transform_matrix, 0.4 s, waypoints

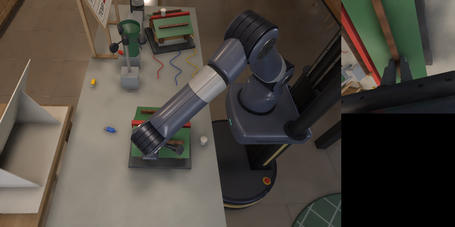R 500 228 142, -2 -43 -90, 4 90 -43, 11. Base. Camera 485 591 839, -6 -57 -82, -100 3 5
matrix: -0.999 0.041 -0.024 0.500 0.048 0.901 -0.432 0.228 0.004 -0.433 -0.901 0.142; gripper: 0.011
base: 0.000 0.000 0.000

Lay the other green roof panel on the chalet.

matrix: -0.999 0.041 -0.021 0.500 0.046 0.901 -0.431 0.225 0.001 -0.432 -0.902 0.136; gripper: 0.000
